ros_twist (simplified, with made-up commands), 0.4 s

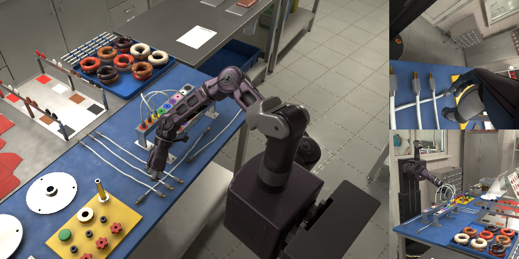R 474 29 78, 27 29 -92, -69 72 2, 29, tips 13 19 105, 20 60 105, 5 60 105, -9 34 55, -18 33 50. Base. Camera -137 428 1077, 49 -48 -73, -70 -71 0

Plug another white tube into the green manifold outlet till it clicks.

twist: {linear: {x: -0.013, y: 0.025, z: -0.018}, angular: {x: -0.44, y: 0.65, z: -0.75}}
gripper: {position: 0.029}
thumb: {thumb_x: 0.000, thumb_y: 0.000, thumb_z: 0.000}
index: {index_x: 0.000, index_y: 0.000, index_z: 0.000}
middle: {middle_x: 0.000, middle_y: 0.000, middle_z: 0.000}
ring: {ring_x: 0.000, ring_y: 0.000, ring_z: 0.000}
little: {little_x: 0.000, little_y: 0.000, little_z: 0.000}
cmd_vel: {linear: {x: 0.000, y: 0.000}, angular: {z: 0.000}}
